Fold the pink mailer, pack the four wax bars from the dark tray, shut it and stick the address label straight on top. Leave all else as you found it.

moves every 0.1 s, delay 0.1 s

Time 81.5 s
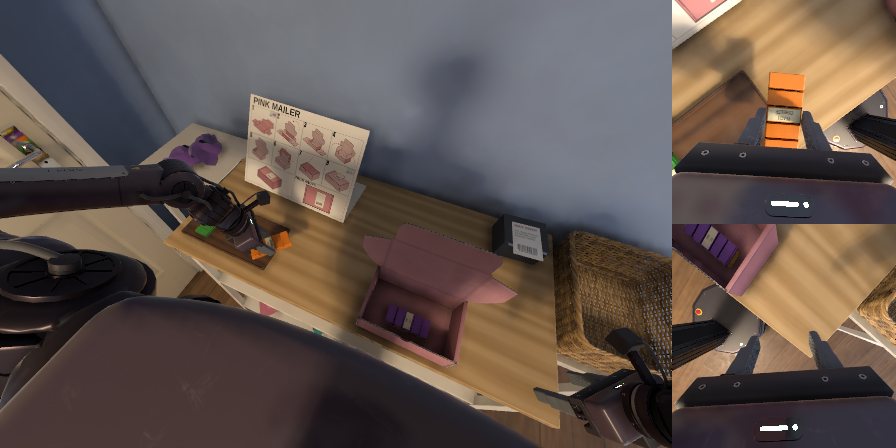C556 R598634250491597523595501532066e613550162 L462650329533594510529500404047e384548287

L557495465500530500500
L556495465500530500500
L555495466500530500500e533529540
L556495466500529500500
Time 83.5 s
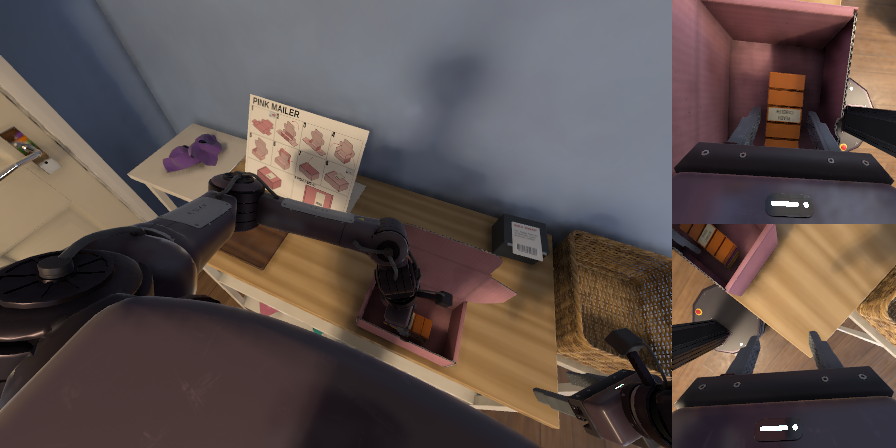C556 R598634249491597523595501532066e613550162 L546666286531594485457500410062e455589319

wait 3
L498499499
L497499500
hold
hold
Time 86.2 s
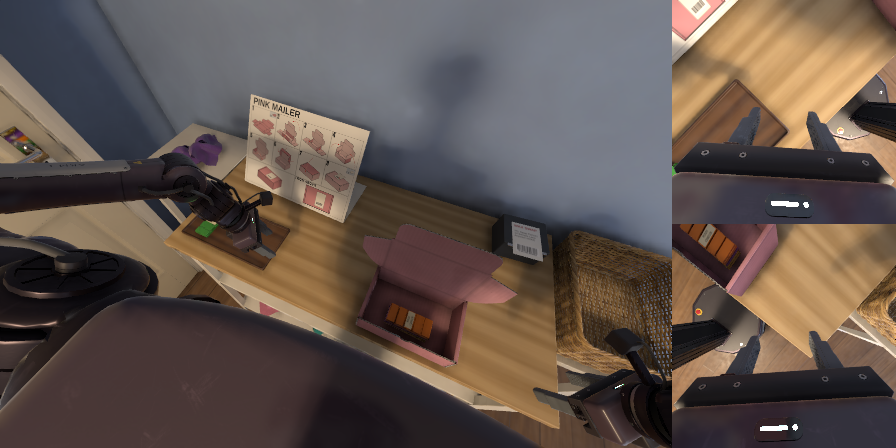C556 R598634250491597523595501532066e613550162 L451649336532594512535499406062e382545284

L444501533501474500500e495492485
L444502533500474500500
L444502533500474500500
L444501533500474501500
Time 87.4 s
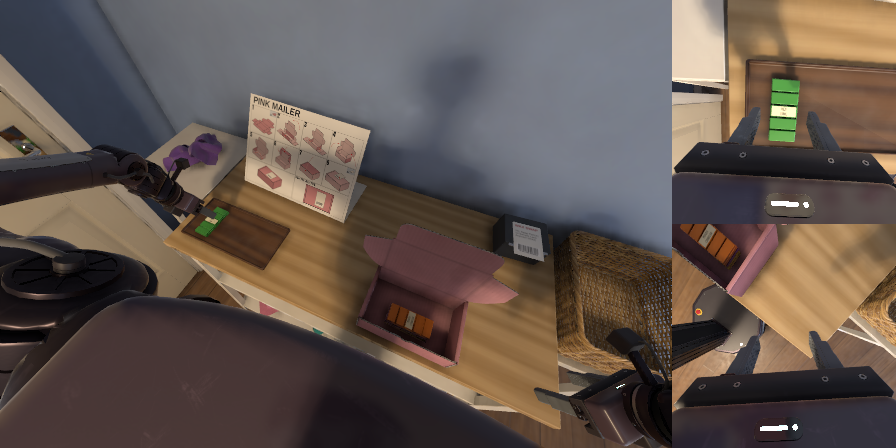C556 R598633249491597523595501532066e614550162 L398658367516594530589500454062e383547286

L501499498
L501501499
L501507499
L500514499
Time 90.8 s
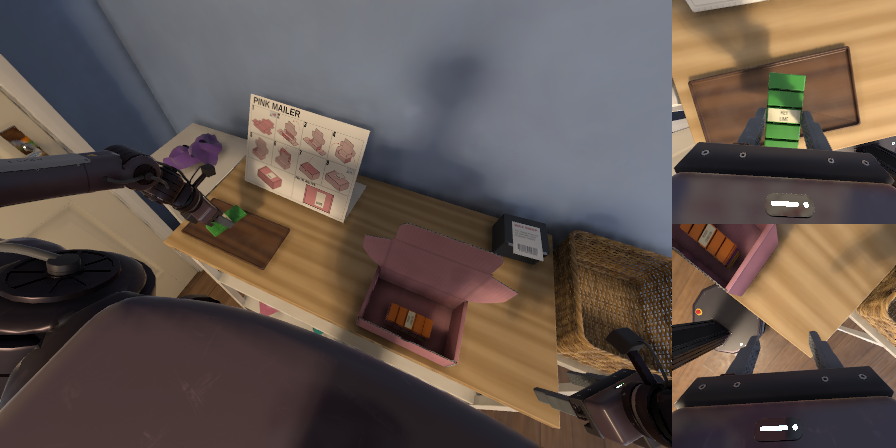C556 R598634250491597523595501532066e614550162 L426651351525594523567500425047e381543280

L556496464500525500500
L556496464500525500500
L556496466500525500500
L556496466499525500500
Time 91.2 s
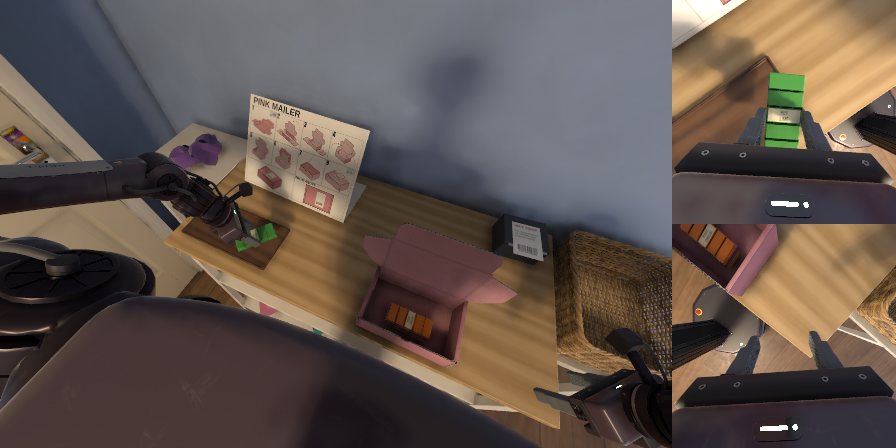C556 R598634250491597523595501532066e613550162 L451650336532594512534501406047e382546285

L556496465499525500500
L556496465500525500500
L556496465500525499500
L555495466500525499500e530527537
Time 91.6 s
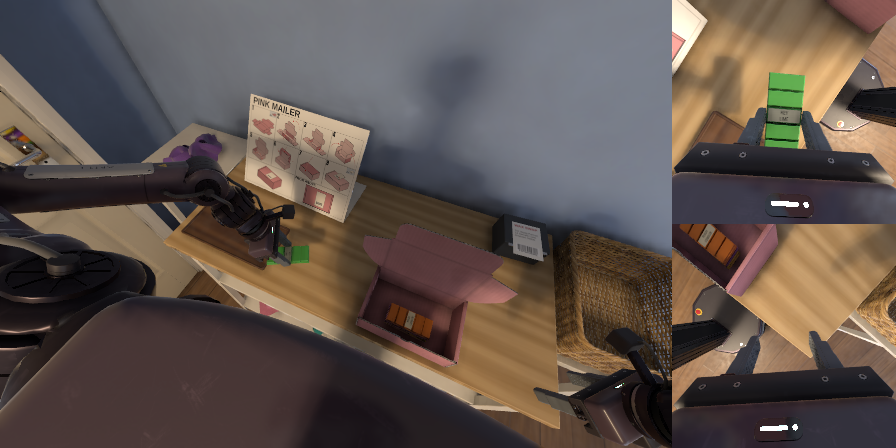C556 R598634250491597523595501532066e613550162 L475649321534594499496500400047e389557297

L555496466500524500500
L556496467500521500500
L557497468500516500500
L558497472500509500500
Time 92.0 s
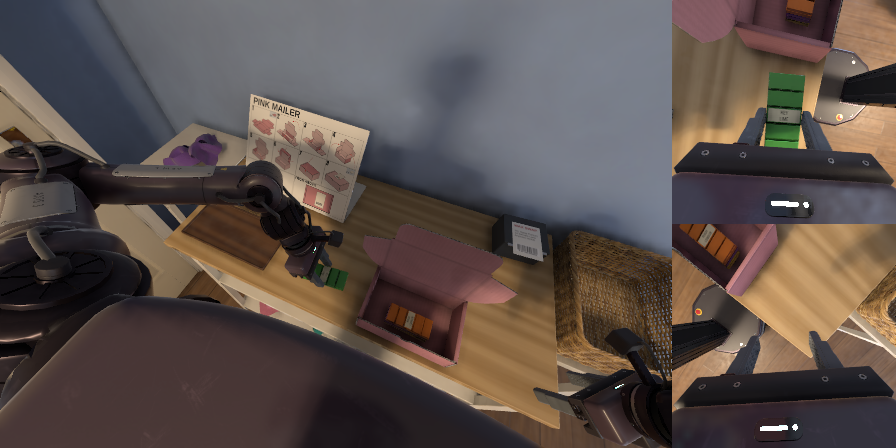C556 R598634249491597523595501532066e613550162 L500647306532594487462500407047e409570314

L560497474e564521528
L560497474e569517522
L559499474e569516514
L555504476e564515506
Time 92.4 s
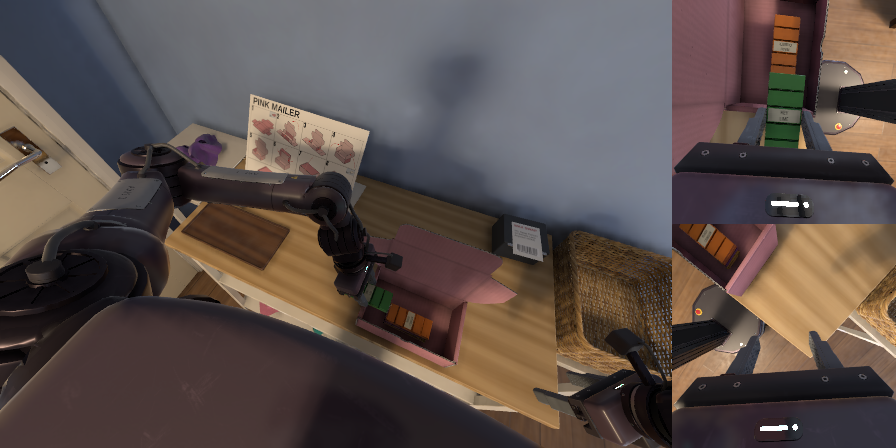C556 R598634249491597523595501532066e613550162 L526647294531594485458500409047e438578323

L549511479e555514499
L533525486e535515494
L517535492
L506530496
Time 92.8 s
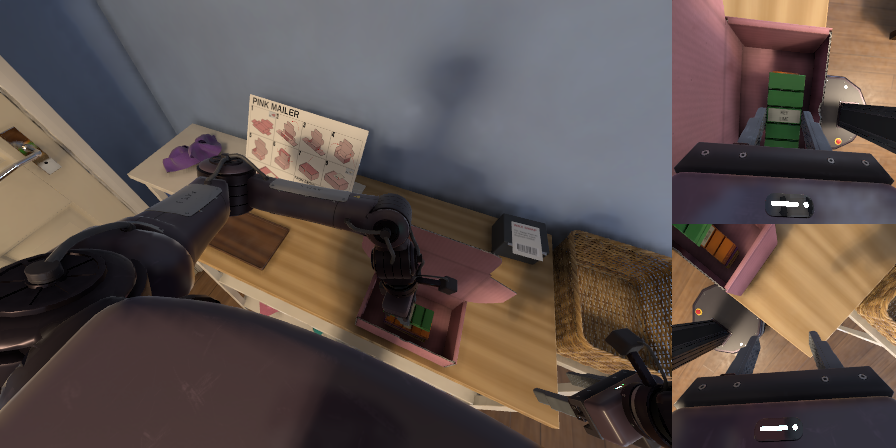C556 R598634249491597523595501532066e612550162 L545655287530594485458499409047e454585322

L501520499500500499515
L499510500
hold
hold
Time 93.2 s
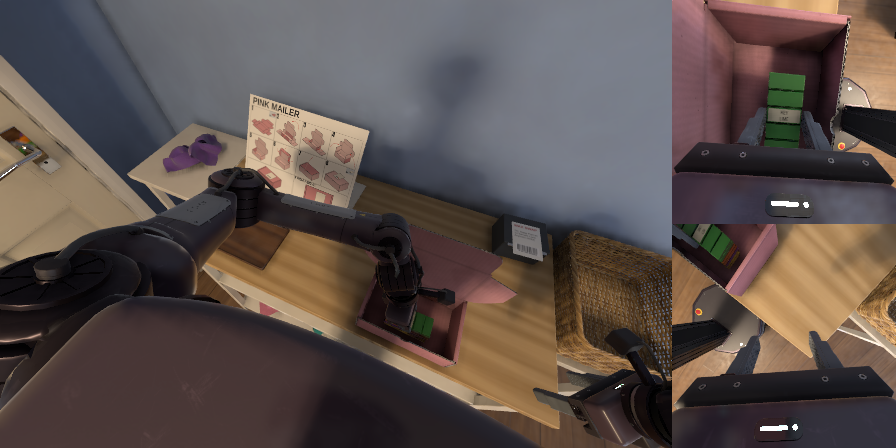C556 R598634249491597523595501532066e613550162 L547663286531594485458500409047e455587320

hold
hold
hold
hold
hold
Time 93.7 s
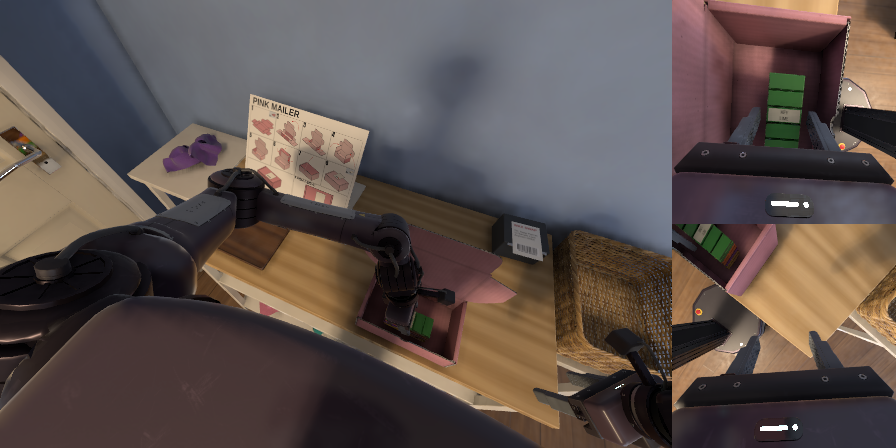C556 R598634249491597523595501532066e613550162 L546662286531594485458500409062e455587320

hold
L497500500
hold
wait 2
L497487500
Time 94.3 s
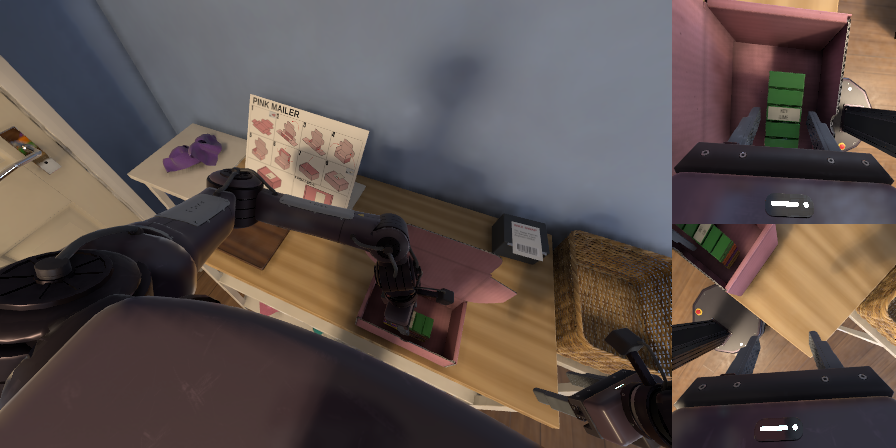C556 R598634249491597523595501532066e613550162 L546663286531594485458500409062e454587320

L494475500500500500470
L488469498501500501500
L481468494502500503500e498483509
L471476489502500505500e498474512
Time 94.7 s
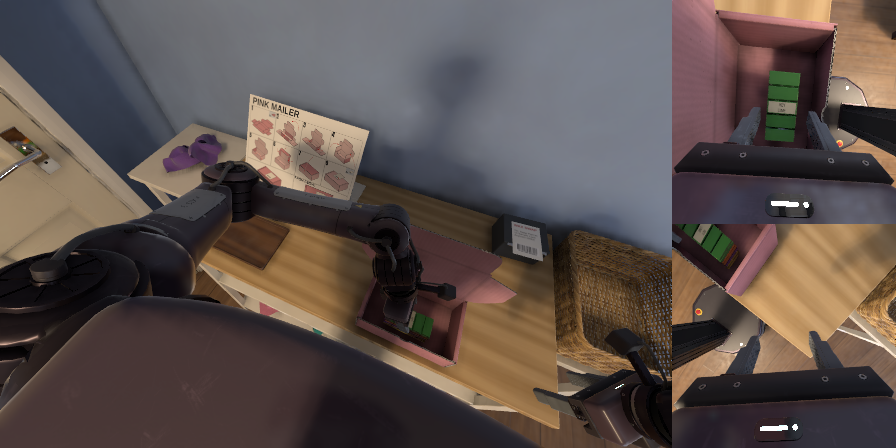C556 R598634249491597523595501532066e613550162 L542652286530594486458500409062e453582323

L465487485502501506500e499468513
L471493487502501505500e502472510
L480496491502500504500e505479507
L489498495e503489504
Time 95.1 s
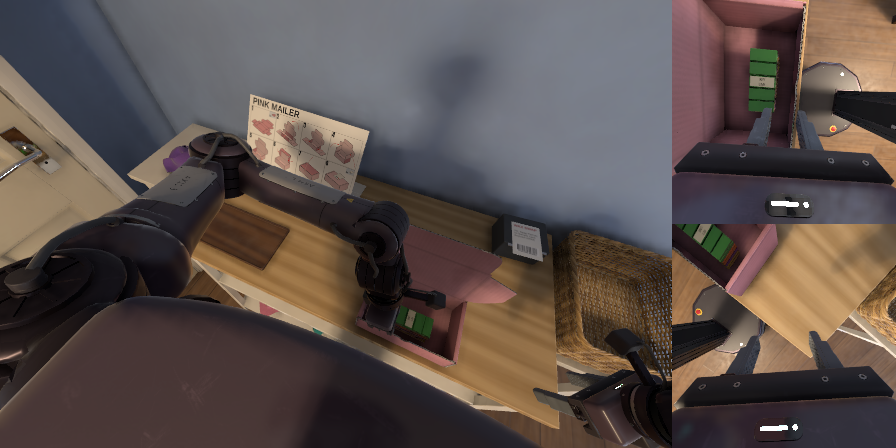C556 R598634249491597523595501532066e613550162 L530647281523597490458500409032e453570328

hold
hold
hold
R498499500 L499499500
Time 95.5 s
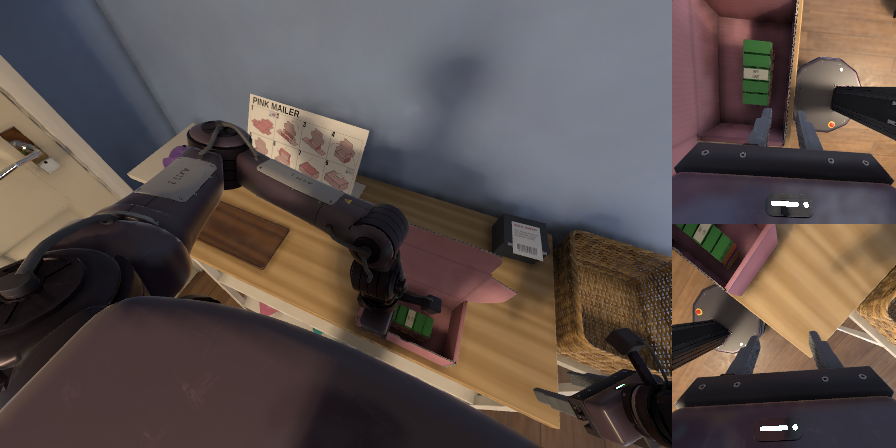C556 R598634249491597523595501532066e613550162 L529646280522597490458500409032e453569328

R498499501 L499499501 B499499500
R498499503 L498500504 B497498500
R498499505 L498500506 B495496500
R497499507 L497499506 B494495500
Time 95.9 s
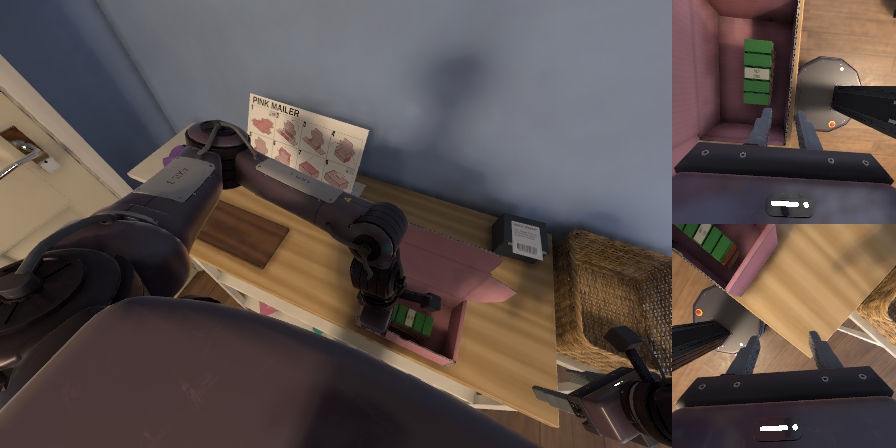C556 R598634251491597523595501532066e614550163 L528646281522597490458500409032e452569327

R497499508 L497499507 B493494500
R496500510 L497500510 B491494500
R496500512 L496500512 B490493500
R495499512 L495499513 B490492500
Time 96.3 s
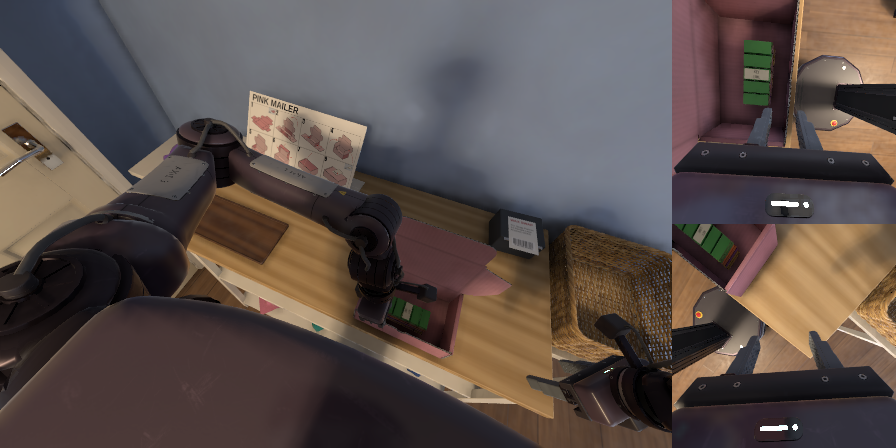C556 R597634256491597523595501532066e617550169 L527646286522597490457500410032e448568328

R495499513 L495499514 B489491500
R496499514 L496500514 B488491500
R496499514 L496500514 B488491500
R495499514 L495499514 B488490499
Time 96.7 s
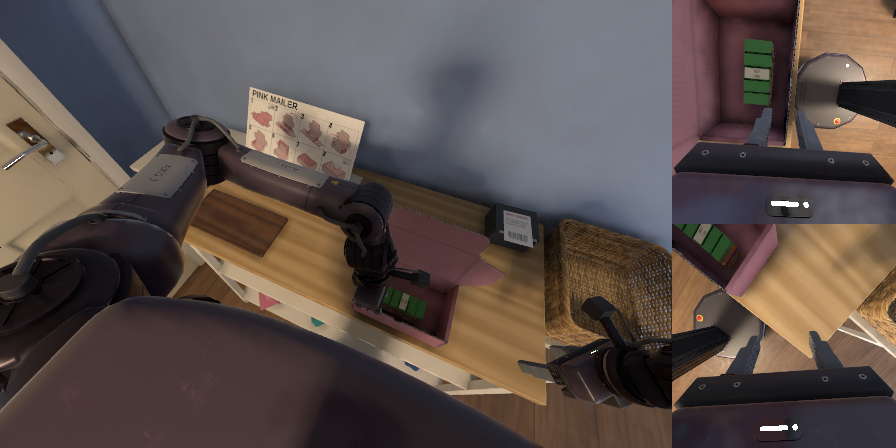C556 R595634262491597523595501532066e621550177 L526646292522597490457500410032e444567328

R495499515 L495499515 B487490499
R496499515 L496499515 B487490500
R496499514 L496499514 B488491500
R495499513 L495500513 B489492500
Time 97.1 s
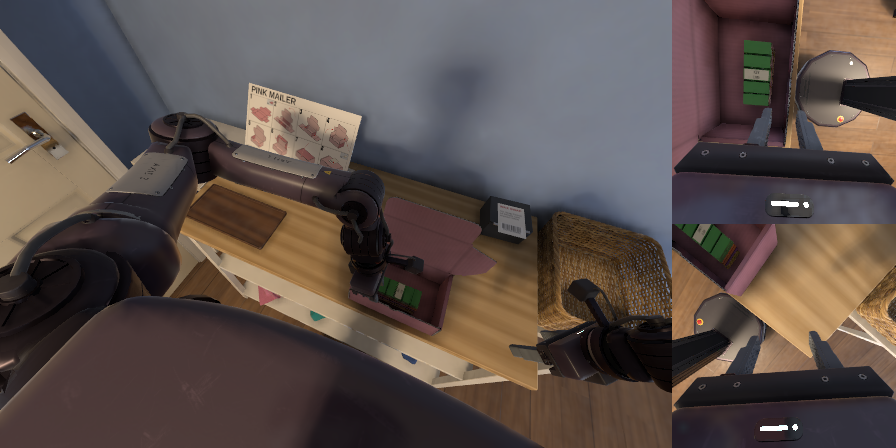C556 R594634269491597523595501532066e624551185 L525646299522597490457500410032e440566328

R495499513 L496500513 B490492500
R496499512 L496499512 B490492500
R497499509 L497499510 B491493500
R497499507 L497500507 B493495500
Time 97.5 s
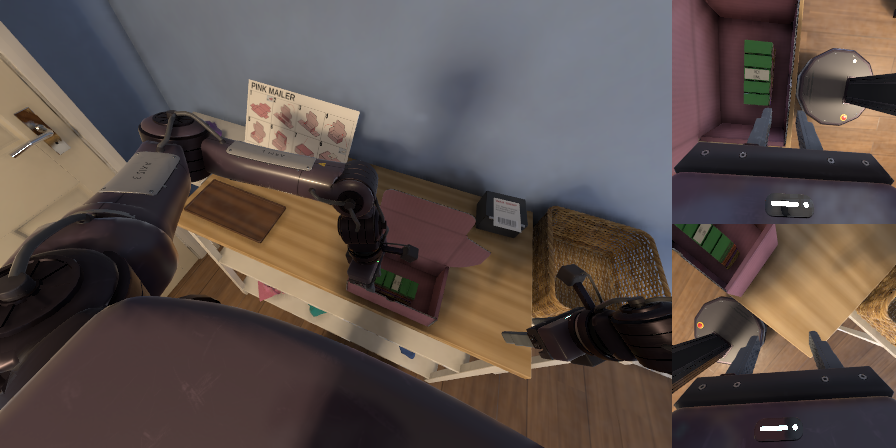C556 R593634274491597523595501532066e626551191 L523646304522597490457500410032e438565327

R497499506 L496500506 B494496500
R497499506 L497500506 B495496500
R497499504 L498499504
L499499501 B499499500
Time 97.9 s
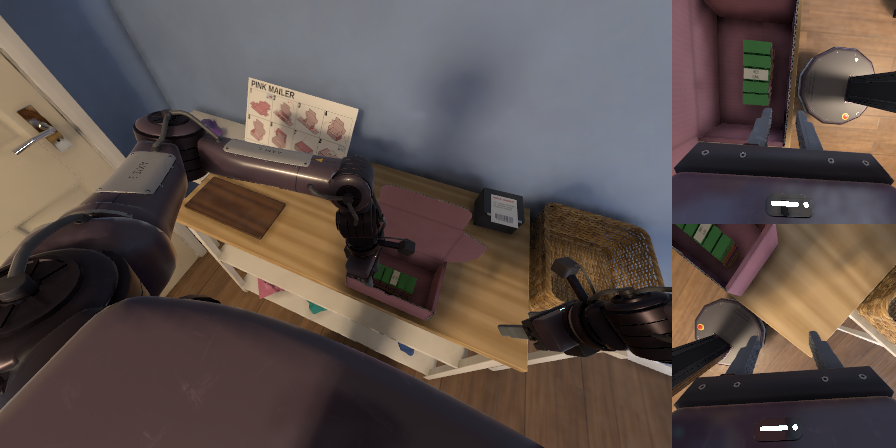C556 R592634276491597523595501532066e627551194 L523646307522597490457500410032e437565328

hold
hold
hold
R501501510506506500500 L494508498501500502500
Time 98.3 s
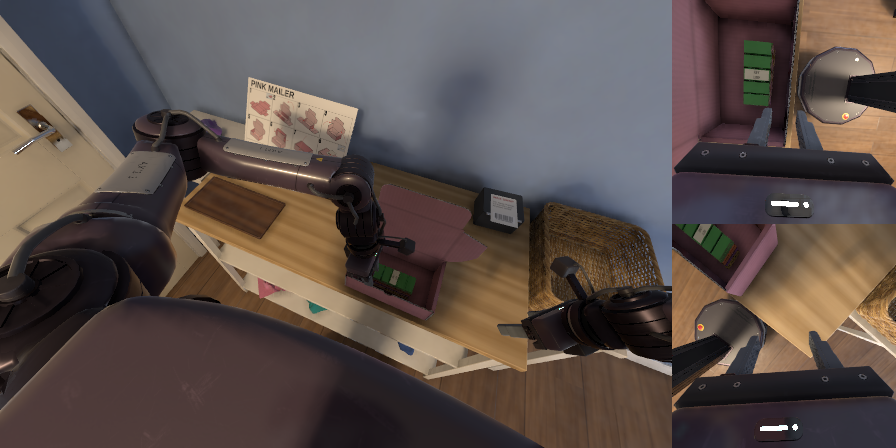C556 R592634276491597523595501532066e627551194 L523646307522597490457500410032e437564327

R504503522513513500500 L491518496502500505500
R506505531519519501500 L492527496502500504500
R507506538523522501500 L495530498502500503500
R508506541524523501500 L496525499
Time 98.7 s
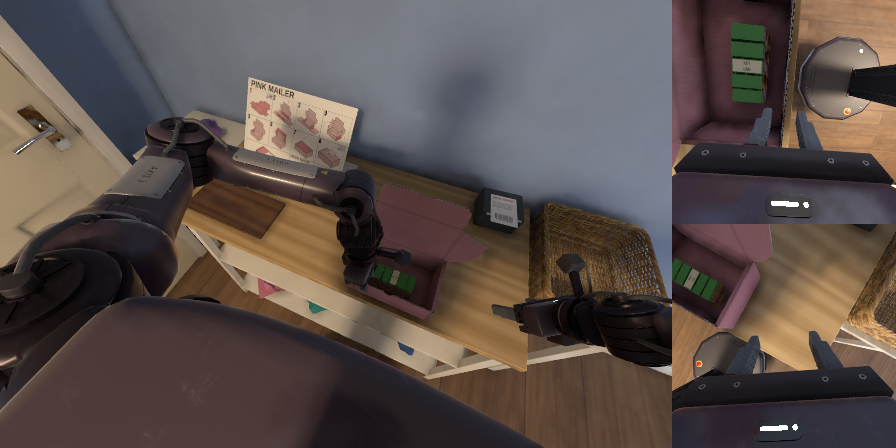C556 R595636290500587548600496506066e626553191 L520657306516598493457500409032e440569327

R509505542523523501500 L498516499500500500468
R510504542518518501500 L499507500
R508502542512512500500e503512532 L499502500
R506500535507506500500e502506531
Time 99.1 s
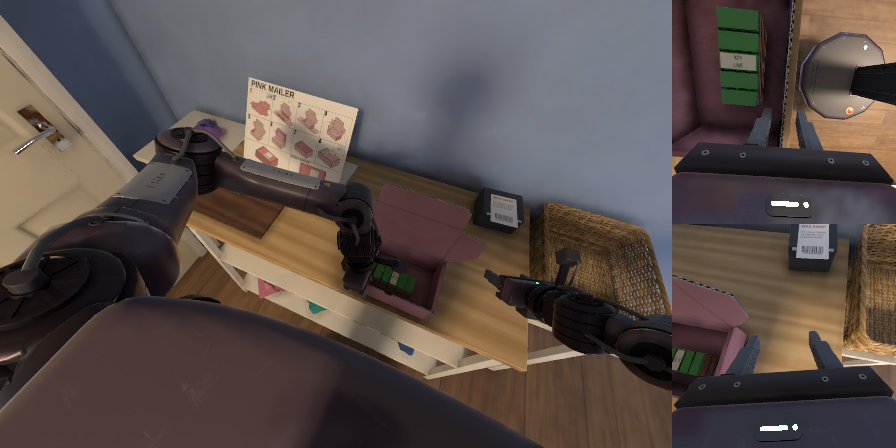C556 R600638308515572567598499479066e627558199 L520661306516598493457500409019e440571326

R503499523e500504522
R501498511
L498499498
hold
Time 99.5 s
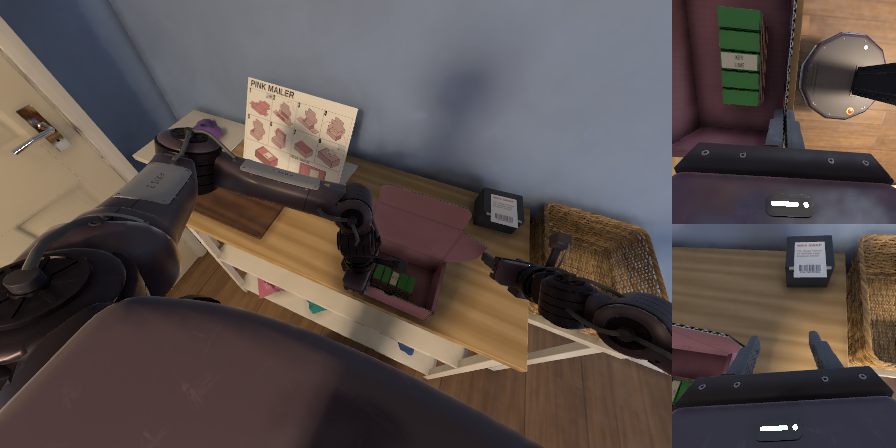C556 R601638314516571569597500477066e627559204 L520661306516598493458500409002e440571326

hold
hold
hold
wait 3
R493499500
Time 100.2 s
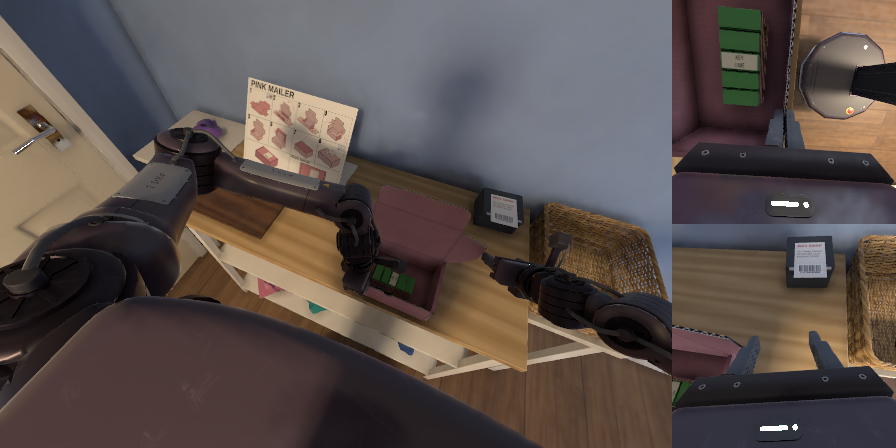C556 R601638314516571569597500477066e627559204 L520661306516598493457500409002e440571326

R487499500
R487499495
R489499489
R488499486500498500500
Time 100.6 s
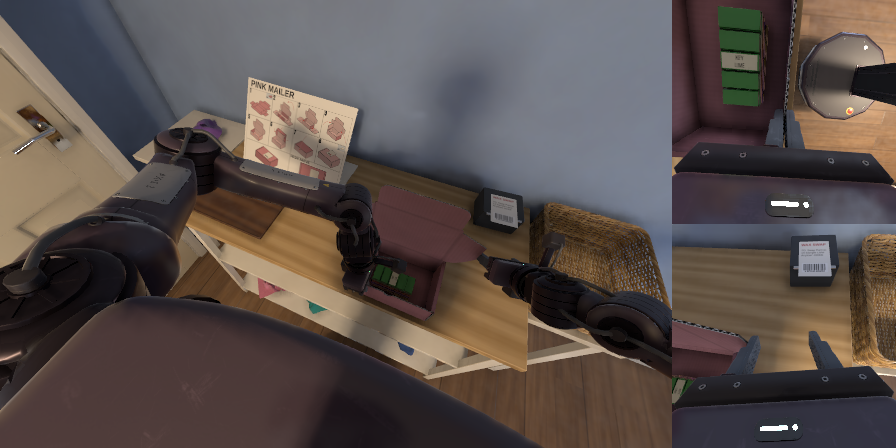C556 R597638313516571569597500477065e627560204 L520661306516598493458500409002e439571326

R485499485500495500500
R481499487500492500500 L500499499
R478499491500489500500
R475499498500484501500
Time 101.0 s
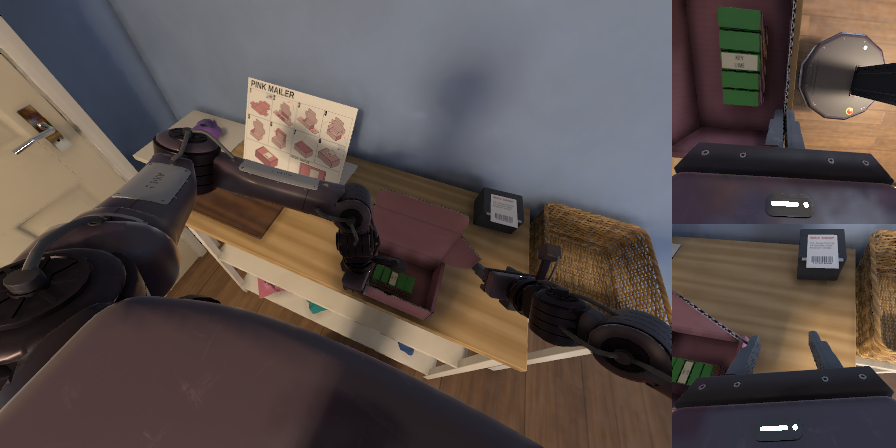C556 R591638308511571570599499485065e627559200 L519661306516598492458500409002e439571326

R474499503500479501500
R477499510500474500500
R480499515500469500500e502496515
R480499518500465501500e501496525
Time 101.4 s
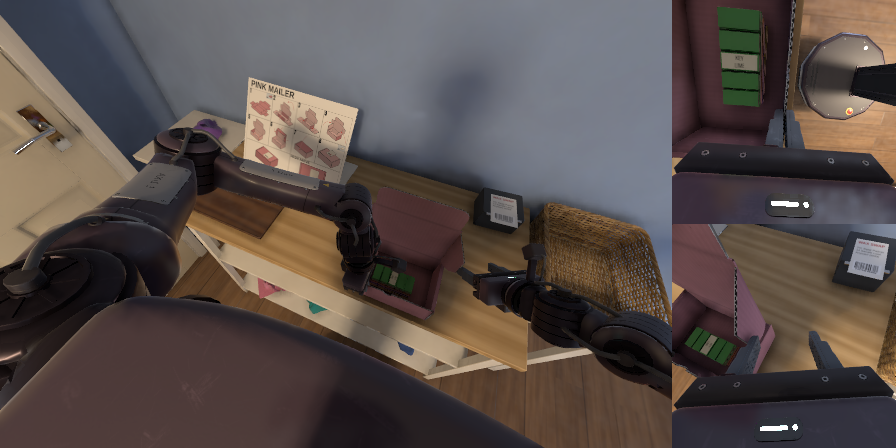C556 R581638311486571569598499520065e627558203 L520661306516598493458500409002e440571326

R480499520500464500500e500497534
R477499518500464500500
R476500516500464500500
R480500516500465500500
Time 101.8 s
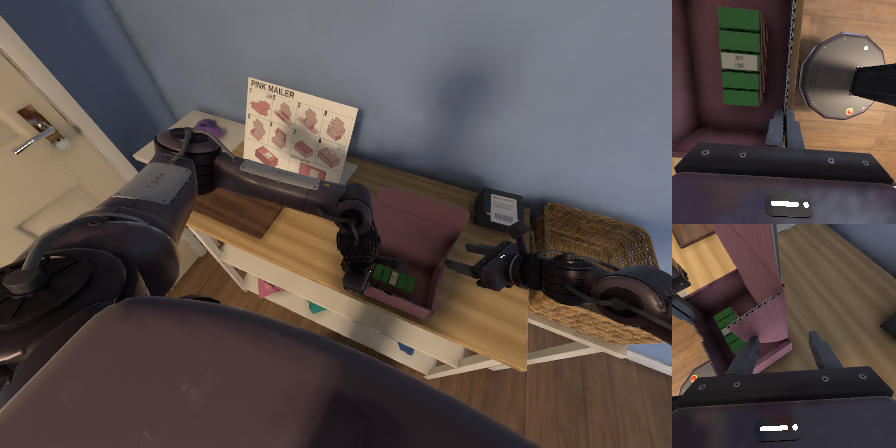C556 R572638319452571551573500569065e626557219 L520661306516598493458500409002e439571326

R486499515500468500460
R492498508500481500460
R497498501500494500460
hold
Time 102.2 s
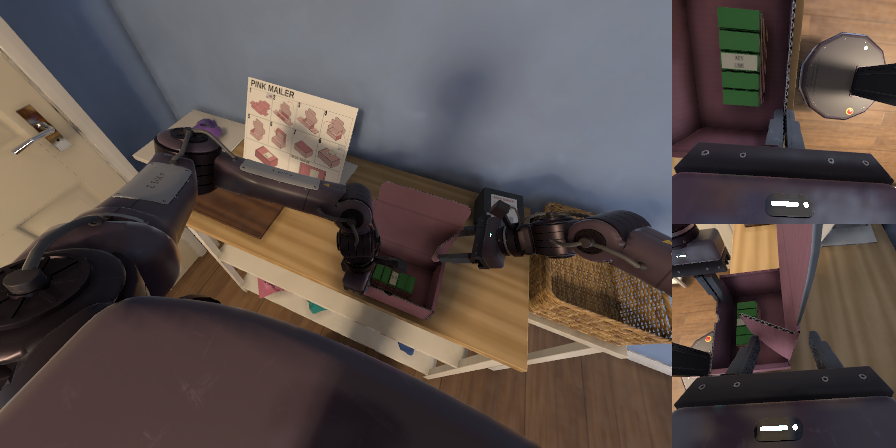C556 R568638323436571530542500591066e623556232 L520661305516598493458500409002e440571325

R500499498500501500460 L500499498500501500527
R499500499500501500460
R499500500500500500490
R499500500500500500490
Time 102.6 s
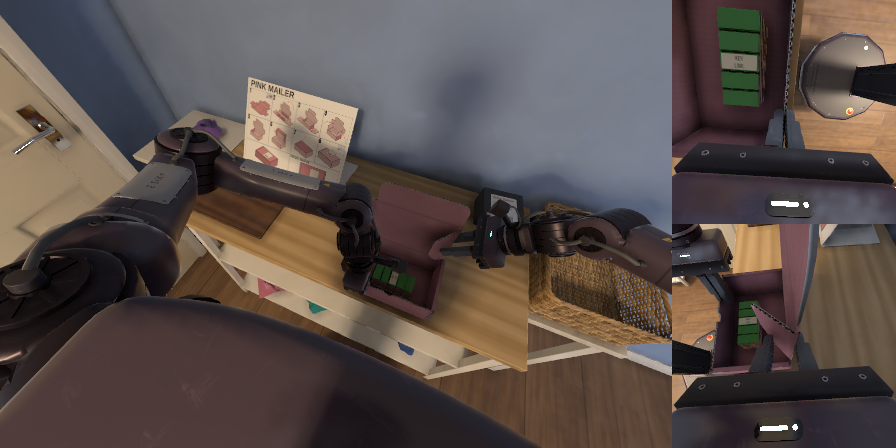C556 R568638323436571530542500591019e623556233 L520661306516598493458500409017e440571326

R499500499500500500494
hold
R498500499500500500495
R498499500500501500477
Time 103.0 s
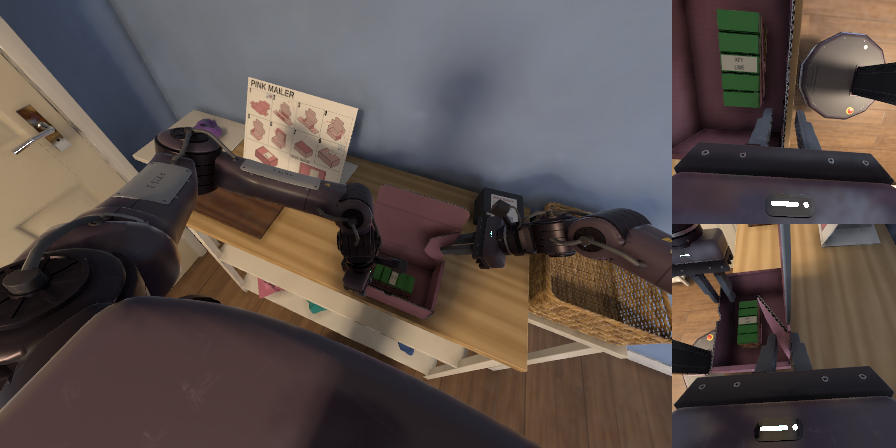C556 R568638323436571530542500591017e623556233 L520661306516598493457500410029e440571326

L498497499
L497485500500499500500
L494473504500498499536
L485470513501492499500
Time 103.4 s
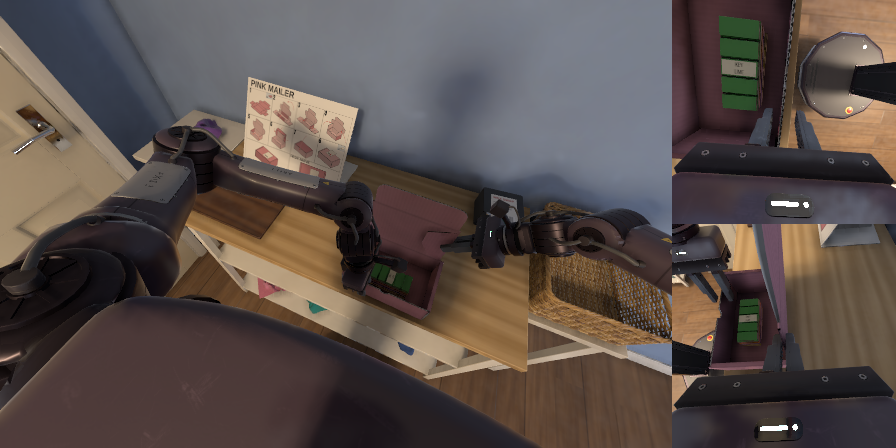C556 R567638323436571530542500591004e623556232 L519657306516598493458500409029e437568326

L476473523502485499500e469481497
L468480532502478498500
L464488538502473497500
L461491540502471497500
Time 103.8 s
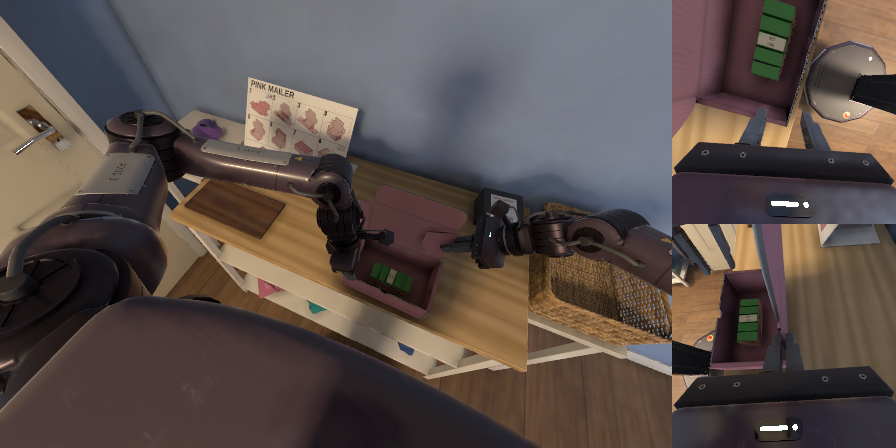C556 R568638323436571530542500591004e623556233 L508647318519598500484503401059e420562322

L462491540503471496500
L470491538504472493500
L479492535505473490500
L492493531507474486500
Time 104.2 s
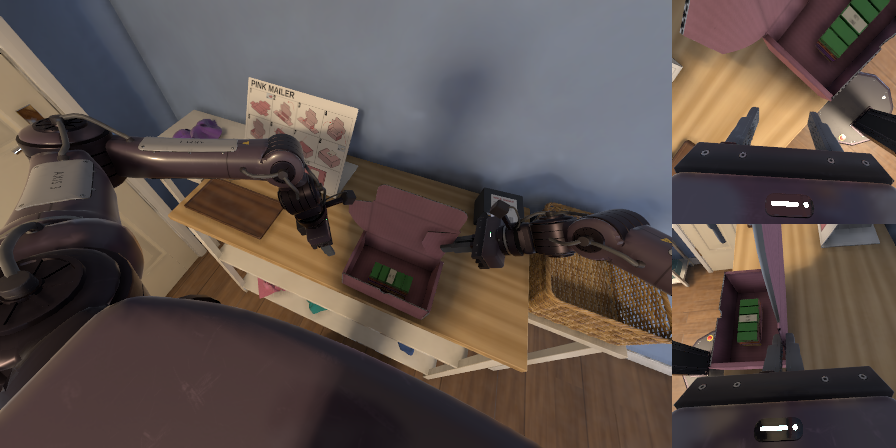C556 R568638323436571530542500591004e623556232 L494643335525596514528507404065e404559312

L503493527510474482500
R500500499 L508493526512474479500
L508492526512475479500
L510493526510478482500
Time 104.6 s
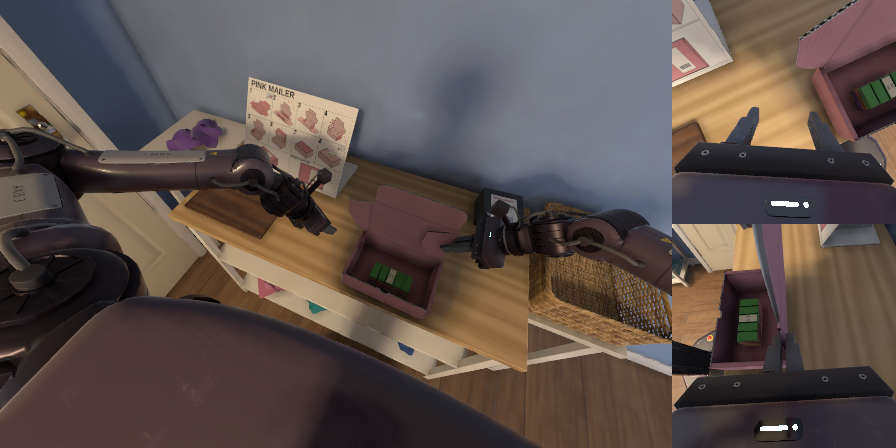C556 R568638323436571530542500591004e623556233 L495640348539583540565506424065e396559304

L513495527508483486500e506507506
L515497522505491491500e512506511
L514498516502497496500
L508499507
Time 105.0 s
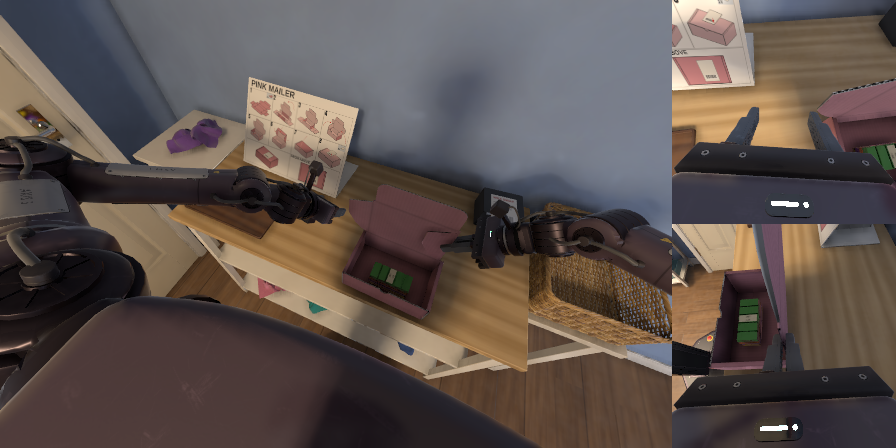C556 R568638323436571530542500591004e623556233 L500638359543571556580500440065e399562307

L503499501
hold
hold
hold
hold
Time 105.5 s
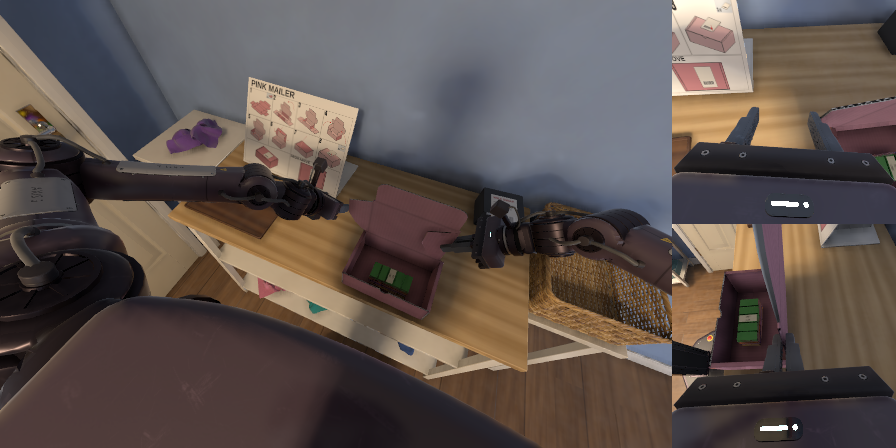C556 R568638323436571530542500591004e623556233 L502638360543571556580499440065e399562308

hold
L501499498
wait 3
L503500501500502500500
L506499501500503500500
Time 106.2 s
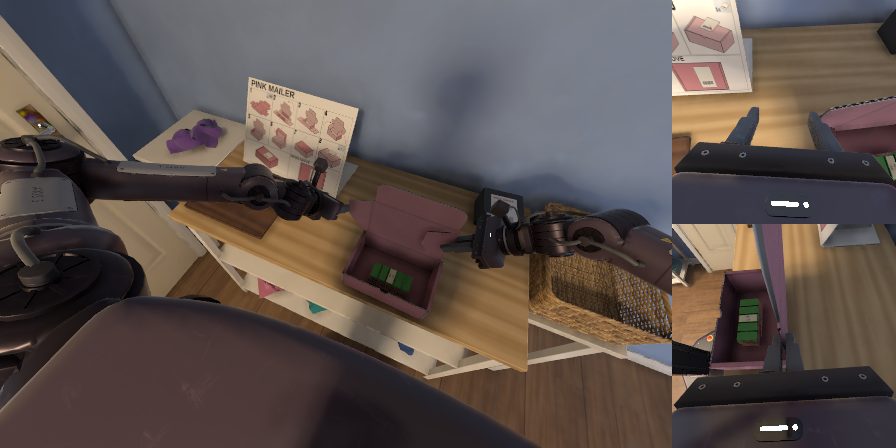C556 R568638323436571530542500591004e623556233 L502638360543571556580500440065e400562308

L503499495
L499499487500501500500
L498499481500503500500
L500499478500505500500
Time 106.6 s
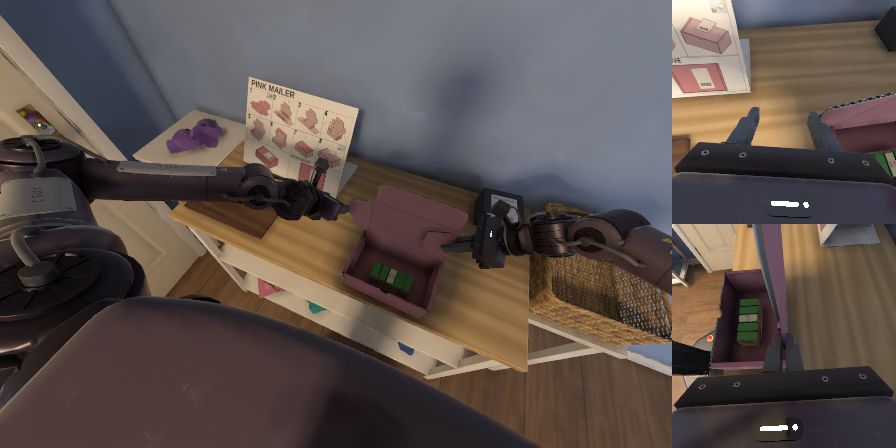C556 R568638323436571530542500591004e623556232 L502638358544571555578500438065e398561306

L504500476500508499500
L508500476500511499500
L514499478500516500500
L520499483500521500500
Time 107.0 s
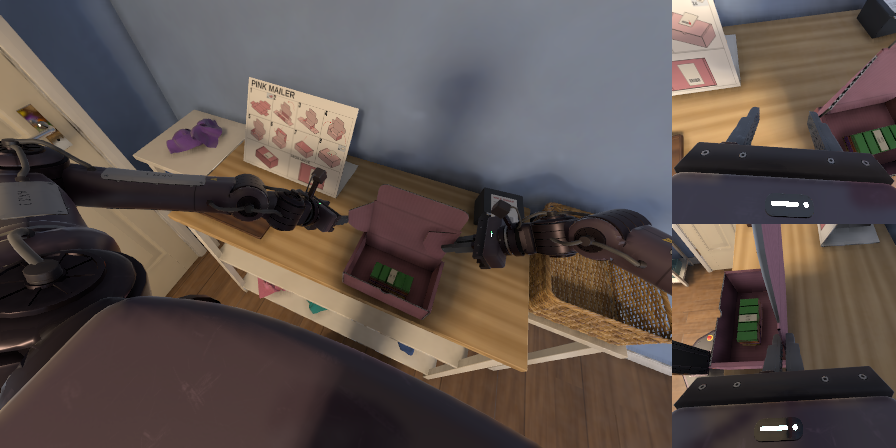C556 R568638323436571530543500590004e624556233 L503639349551570549569500428065e396561304

L524499489500527500500
L525499493500532500500
L527499496499534499500
L528499497499535499500e528502525
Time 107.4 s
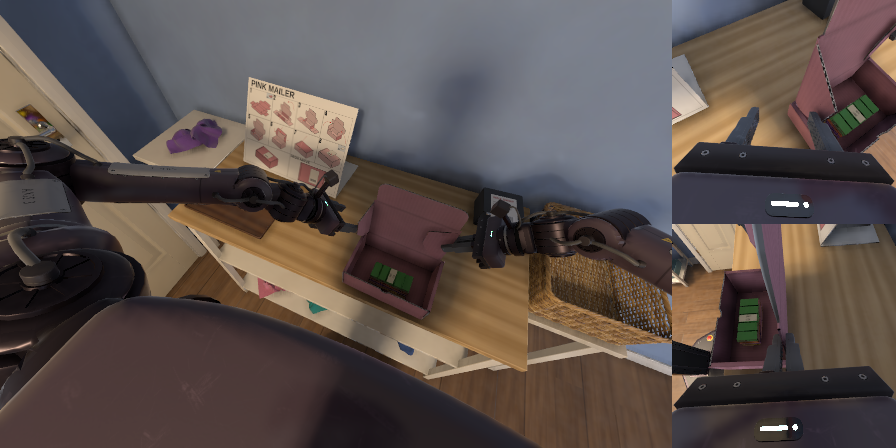C556 R568638323436571530543500590004e623556233 L513639345567571523532500405065e401562309

L528499494500536500500
L527499492501536500500
L525500494500535500500
L520499499500532500460
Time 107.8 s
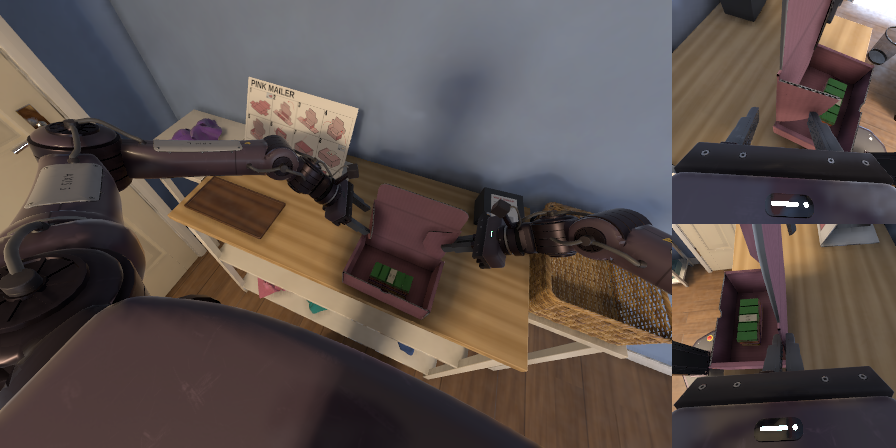C556 R568638323436571530543500590004e623556232 L525638343569571484477500403066e417562320

L511498500500519500460
L503499499500506500460
hold
hold
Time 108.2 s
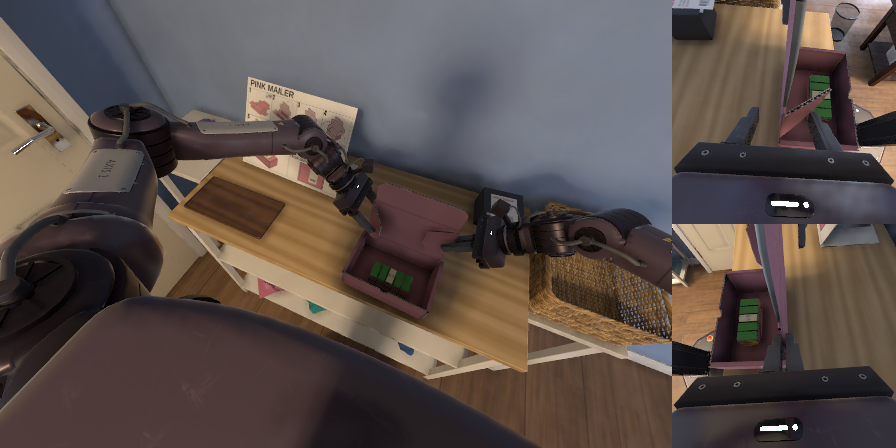C556 R568638323436571530543500590004e623556232 L529638342563571468454500411057e425561324

L499499500500499500460
L500499500500499500464
hold
hold
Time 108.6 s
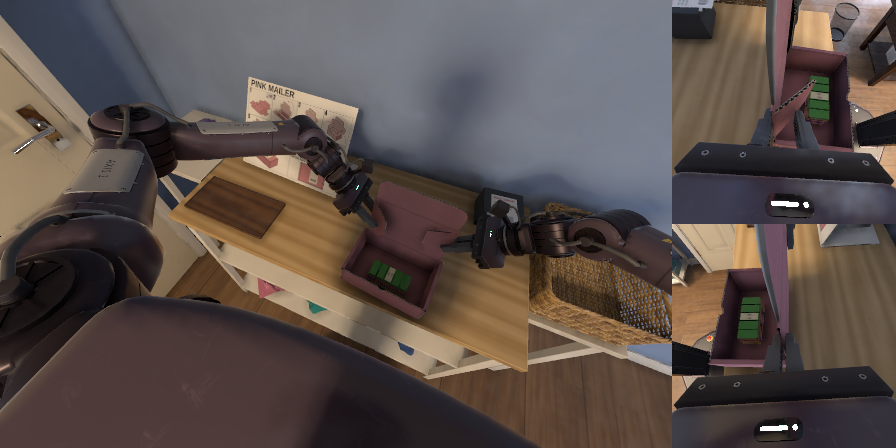C556 R568638323436571530543500591004e623556232 L529638343563571468455500411019e425561324

hold
hold
hold
L500500499501499500540
L500500499501499500540
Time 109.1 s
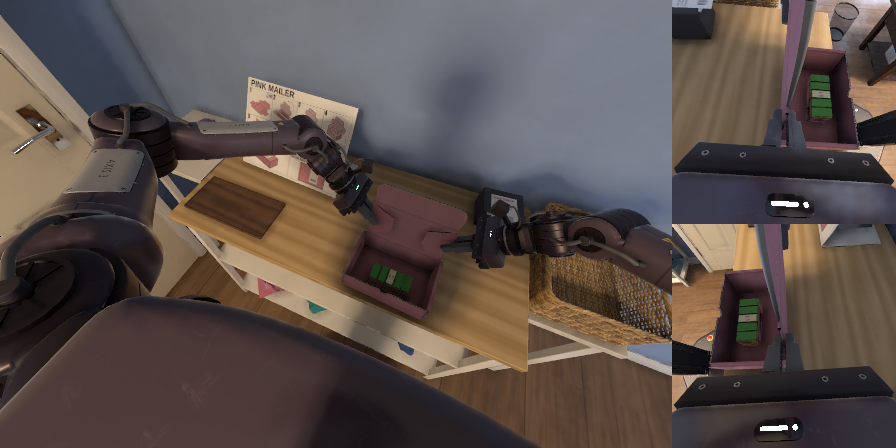C556 R568638323436571530542500591004e623556232 L529638343563571468454500411005e425561324

L500500499500499500540
L501500499500499500540
L501500499500499500540
L500499499500499500540
